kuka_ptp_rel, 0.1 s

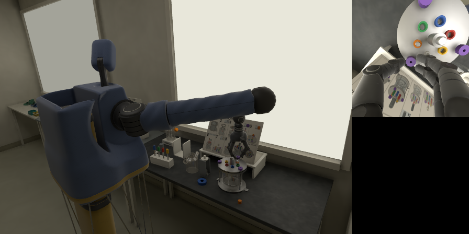R joints 103 50 -117 104 -72 4 4, 742 -366 192, 0 0 -100, -74 67 0, 26, tips 0 -25 177, 15 24 178, -15 23 178. Torso joints 807. Base. Camera -448 -1109 954, 63 71 -33, 73 -68 -6

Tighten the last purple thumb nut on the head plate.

PTP_REL {A1 1.02, A2 -0.38, A3 -1.60, A4 0.15, A5 1.03, A6 0.43, A7 -10.02}
